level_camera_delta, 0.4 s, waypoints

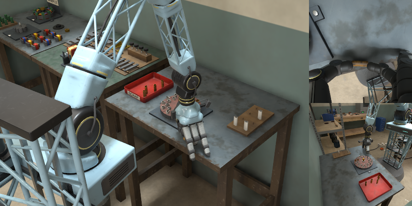R 67 976 1228, 0 100 0, 39 0 -92, 31, tips 0 -30 158, 30 104 173, 0 25 160, -30 97 176. Camera 1814, -4 54 84, 100 7 0

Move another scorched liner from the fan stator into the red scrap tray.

R500459501500500500485t500508497i500505496m500487494r500500500
